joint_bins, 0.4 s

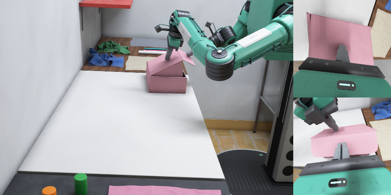R joints 25 10 -63 136 -26 -102 48, 459 1 160, 88 10 -46, 11 -99 0, 3. L joints 66 29 -66 110 66 -89 75, 566 36 149, 21 -27 -94, 1 -96 28, 0. Torso joints 615. Base. Camera 688 1598 570, -2 -93 -38, -100 0 4

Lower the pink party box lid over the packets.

127 130 126 126 124 133 131 15 128 128 128 127 128 128 128 1 128 128 128 128
